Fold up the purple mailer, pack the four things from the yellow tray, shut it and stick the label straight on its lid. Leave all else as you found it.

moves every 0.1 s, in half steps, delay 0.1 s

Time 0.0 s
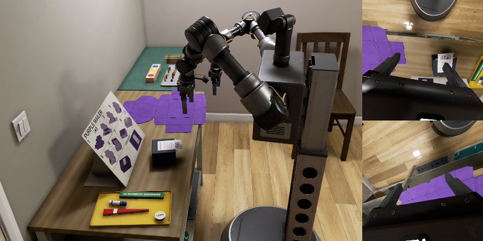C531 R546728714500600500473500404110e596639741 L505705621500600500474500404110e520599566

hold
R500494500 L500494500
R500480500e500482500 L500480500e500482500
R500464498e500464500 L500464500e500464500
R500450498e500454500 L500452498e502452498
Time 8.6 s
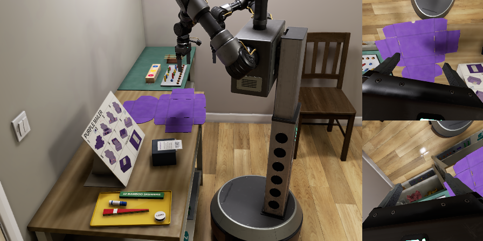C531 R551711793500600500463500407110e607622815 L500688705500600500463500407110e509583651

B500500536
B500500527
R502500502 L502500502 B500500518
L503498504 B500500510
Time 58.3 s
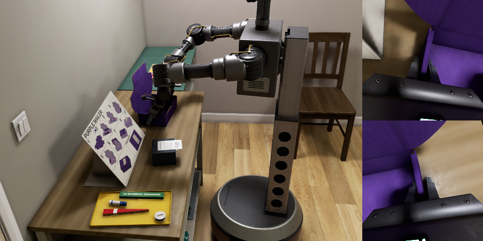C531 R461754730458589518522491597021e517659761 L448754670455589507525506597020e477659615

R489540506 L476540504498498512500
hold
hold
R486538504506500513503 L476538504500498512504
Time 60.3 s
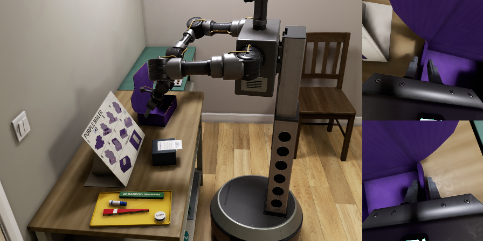C531 R460740730452587512524500597025e520650768 L446739671451587512523500597026e475650610

R534422547479526485500 L492448410497498494500
R543436564472534478500 L488486372497498492500e501480380
R546442570470538476500 L484502359499498492500e511490365
R545442568468538477500 L484506359499498492500e521494365
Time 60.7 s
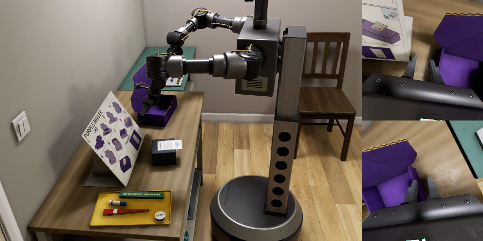C531 R467724740463593506543511590025e527639779 L444729652454588510523500597031e474641593

R547444567468538477500 L488508358498498490500e532496367
R540446558473532480500 L488502358499498492500
R531466540481522485500 L488506358499498492500
R516480524490512489500 L485506355499498492500
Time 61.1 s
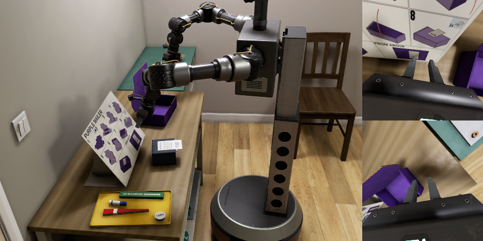C531 R476713753477597493565520573025e538634791 L441730622460591509521500598031e480640565

L484508359499498492500
L484506359497498492500e554498417
R500502500500500500500 L486504359497498492500e553496427
L488502360499498492500
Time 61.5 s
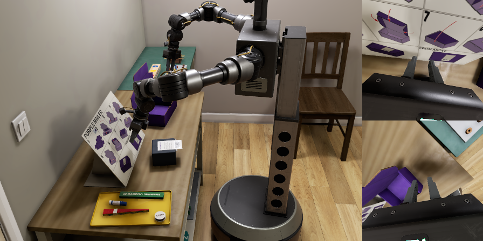C531 R477711755480598491568520570025e541633793 L437731592465593507520500598031e492640543

L488504358499498492500
L485506357499498492500
L485506357497498492500
L486506360497498492500
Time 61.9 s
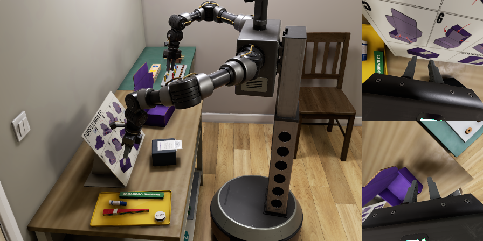C531 R477711755480598491568520570025e541633793 L434732562471595507519499598031e503641530

L486504360497498492500e512498488
L488504358499498492500
L486502359497498492500
L488520372497498492500
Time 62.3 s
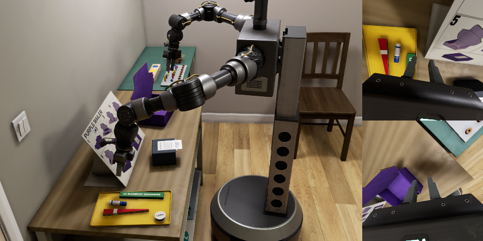C531 R477711755480598491568520570025e541632793 L431733532476597505518499598031e506642527

R500500500 L489548405497498494500
L493564442
L496558474
L499538494
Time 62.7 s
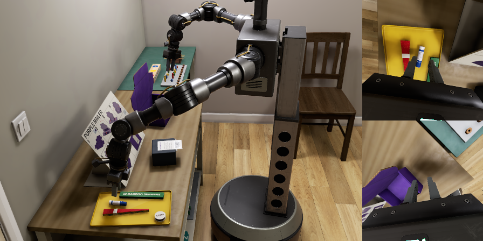C531 R477711755480598491568520570025e541632793 L430743514480598504517499599031e499649534

L500516502
hold
hold
hold
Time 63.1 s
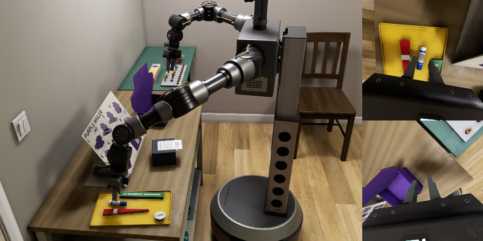C531 R477711755480598491568520570025e541632793 L430746514479598503517500599031e498653536

hold
L500500500
L500504500
L502514500
L504526497
L506538497
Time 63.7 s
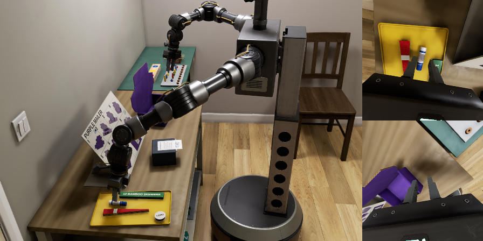C531 R477711755480598491568520570025e541632793 L430747514479598503517500599031e498654536

L506540497500502500497
L506534497
L504518497
L502508500500500500497
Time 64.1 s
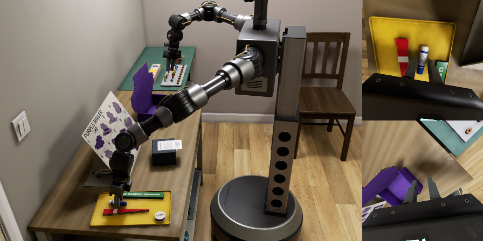C531 R477711755480598491568520570025e541632793 L431755514480598504517500598028e497659538

hold
L500500500500500500497
hold
L500498500500500500497
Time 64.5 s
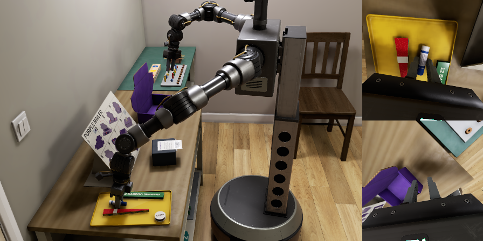C531 R477711755480598491568520570025e541632793 L431756514480598504517500598022e497660538

hold
L500498500500500500497
hold
L500500500500500500497
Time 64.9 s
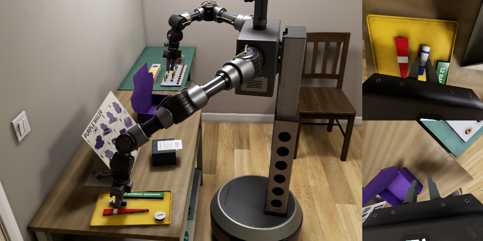C531 R477711755480598491568520570025e541632793 L431756514480598504517500598017e497660538

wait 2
L500492500
L500476500
L500448500
L502414502
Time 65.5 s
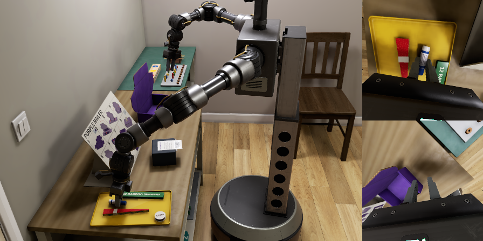C531 R477711755480598491568520570025e541632793 L430754514479598504517500598016e497658537

L504400526500506500500
L510408565500518500500
L514438601500528498500
L516472623500534498500
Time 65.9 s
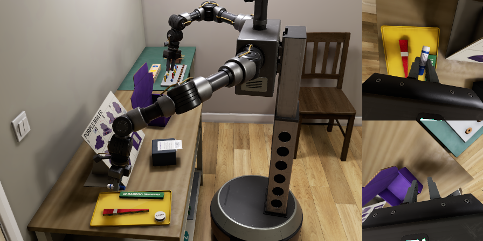C531 R477711755480598491568520570025e541632793 L431736520479598505523500597016e503645530

L515496633500536500500
L516502637502538500500
L516502641502540500500
L518500641502540500500
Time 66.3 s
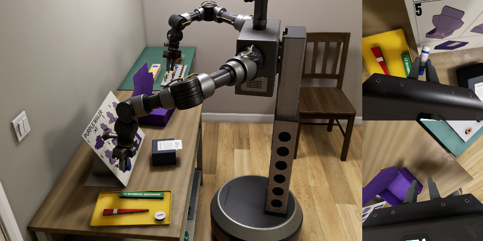C531 R477711755480598491568520570025e541632793 L435732546481598509547501588016e504641529

L520500639500538500500
L518500637500538498500
L518502637502538498500e456492552
L517502635502538500500e453490562
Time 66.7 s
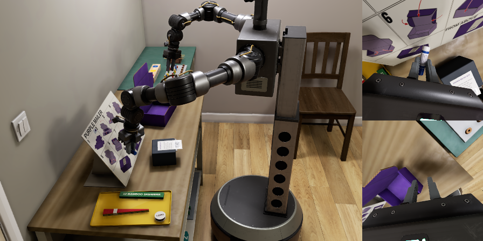C531 R477711755480598491568520570025e541632793 L439732575485598514570501572016e497640536

L517500635500536500500
L519500635500538500500
L517500635502538500500
L520502637502538500500
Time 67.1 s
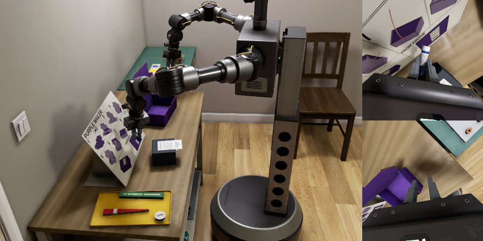C531 R477711755480598491568520570025e541633793 L442732604489598517586500550016e487638550

L517500635500538500500
L517500633500538500500e462494605
L520500637500538500500
L519500635502536500500
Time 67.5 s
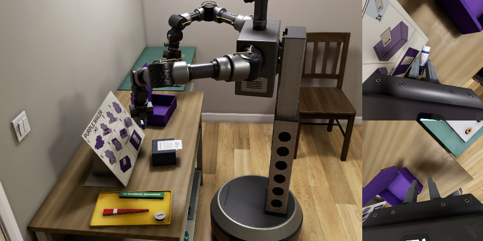C531 R477711755480598491568520570025e541633793 L446733632495598520597500524016e479638571

L519500635502536500500
L517500635500538500500
L516500627500536500500
L518500623500534500500
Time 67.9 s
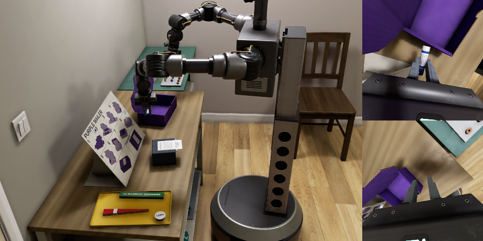C531 R477711755480598491568520570025e541633793 L450733661501598520600500497016e474639596

L514500599500528500500
L511500567502520502500
L505498534502510502500
hold
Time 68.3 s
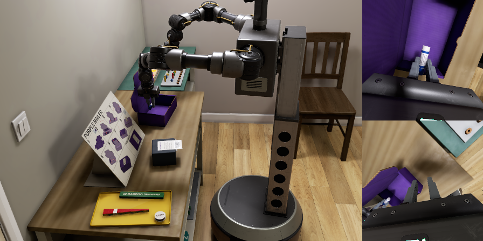C531 R477711755480598491568520570025e541633793 L453733682505598520597500477016e476640617

hold
hold
L500500500
hold
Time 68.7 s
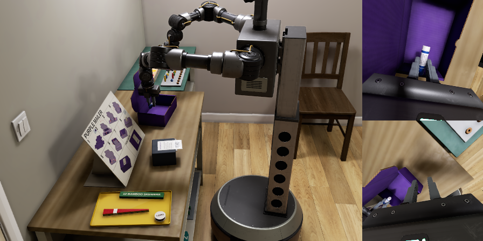C531 R477711755480598491568520570025e541633793 L454733683505598520597500475016e477640618

hold
hold
L498500498
hold
hold
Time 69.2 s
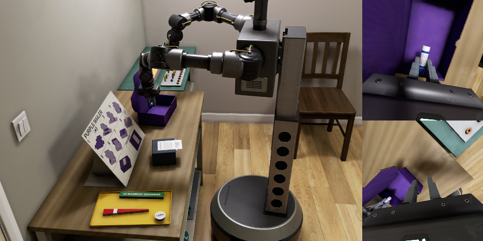C531 R477711755480598491568520570025e541633793 L453733683505598520597500475016e477640618

hold
L502514500
L502532500
L500560500
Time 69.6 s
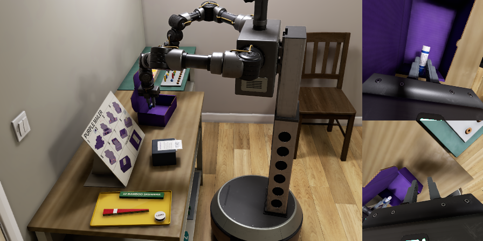C531 R477711755480598491568520570025e541633793 L454735683505598520597500475016e477641618

L500578500
L500578500
L500562500
L500544500
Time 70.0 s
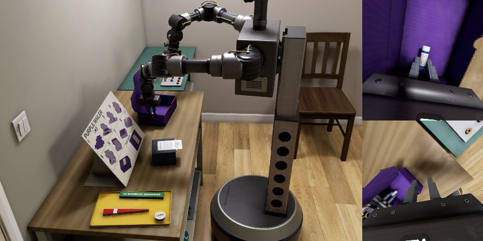C531 R477711755480598491568520570025e541633793 L453750683505598520597500475016e477651621

L500532500500500500511
L500518500
hold
hold
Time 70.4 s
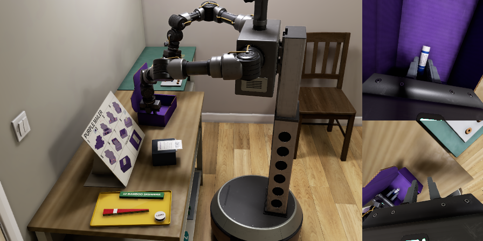C531 R477711755480598491568520570025e541633793 L453756683505598520597500475027e478656623

hold
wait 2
L500484500
L500462500
L500426498
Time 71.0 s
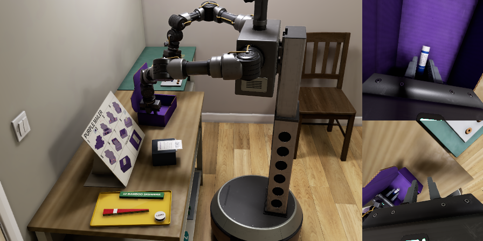C531 R477711755480598491568520570025e541633793 L453755683505598520597500475027e478655623

L501402494500500500528
L505402467500496500500
L510422434502490500500
L512456397502486500500e489458380
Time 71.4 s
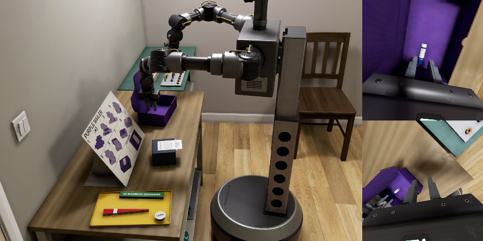C531 R477711755480598491568520570025e541633793 L454737681505598520597500476028e476643616

L512486373502484500500e497478365
L514502362504482499500e507492355
L517502366504482499500
L517500366502484500500
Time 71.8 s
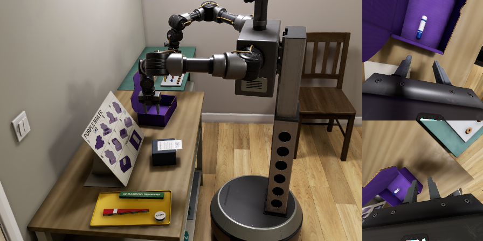C531 R477711755480598491568520570025e541633793 L456732656501597523599501488055e475637588

L517500364502484500500
L515500366502482500500
L514502362502482500500
L517502366502482500500e565502384
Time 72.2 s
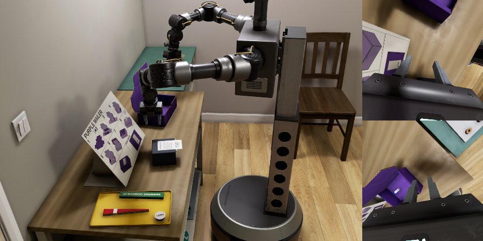C531 R477711755480598491568520570025e541633793 L459732628498597525600502500055e483637559

L517502364502482500500e575504387
L515500366504484499500e581504398
L517502366502484500500e588512403
L515500364502482500500e591514413
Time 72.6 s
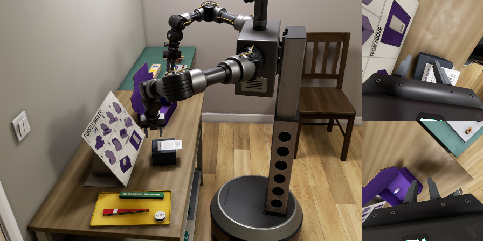C531 R477711755480598491568520570025e541633793 L463732599495596527599502513055e498638535

L515502366502482500500
L514500362502482500500
L515500366502482500500
L515502366502482500500
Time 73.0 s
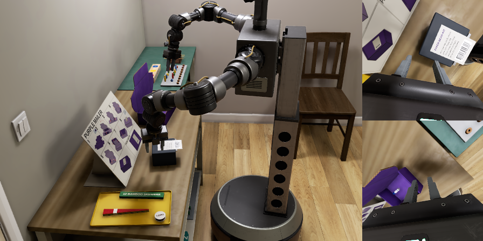C531 R477711755480598491568520570025e541633793 L466732570491596528597501526055e518642518

L515502364502482502500
L514502362502482502500
L515500364502482500500
L515500364502482500500
